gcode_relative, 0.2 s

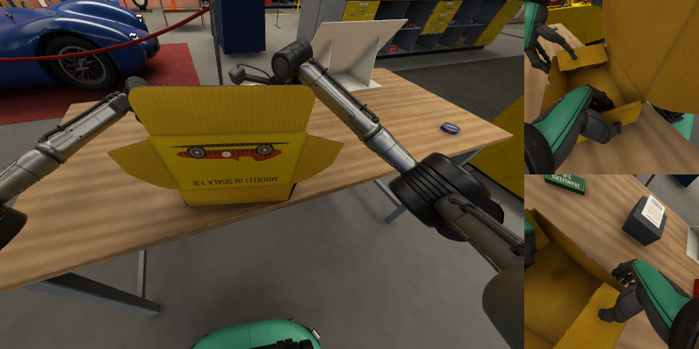R 591 -97 853, -35 3 -94, 94 10 -34, 65, tips 14 7 125, 21 87 126, 4 87 125, -13 87 122, -27 86 110. L 507 108 821, -54 7 -84, 7 100 3, 25, tips 19 -29 123, 20 -67 125, 4 -70 125, -13 -72 121, -27 -71 109. Base. Head -9 35. Camera 187 -13 1192, 64 -12 -76, -15 -99 4

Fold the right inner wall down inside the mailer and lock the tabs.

T1 G91 G1 X0.0 Y0.0 Z0.0 A0.0 B0.0 C0.0 S63.9
T2 G91 G1 X0.4 Y0.5 Z-0.1 A0.0 B0.0 C0.0 S19.3
T2 M100 (thumb) -1.9 -2.4 1.1
T2 M100 (index) 0.0 2.6 -0.1
T2 M100 (middle) -0.1 1.6 -0.2
T2 M100 (ring) 0.0 6.7 0.0
T2 M100 (little) -1.1 4.3 0.0
